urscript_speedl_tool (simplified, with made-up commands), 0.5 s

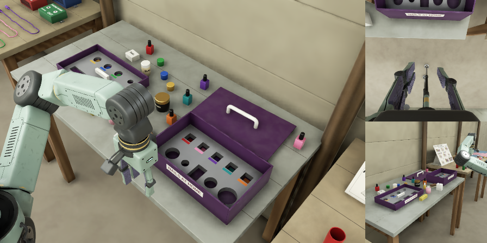R -94 687 471, 0 100 -1, 74 0 -67, 52. Base. Camera 914, 1 71 70, 100 -1 0

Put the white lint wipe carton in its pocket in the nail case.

speedl(in_tool([0.136, -0.167, 0.076, 0.00, 0.01, -0.07]), a=5)
rq_move(144)
set_base([0.000, 0.000, 0.000])
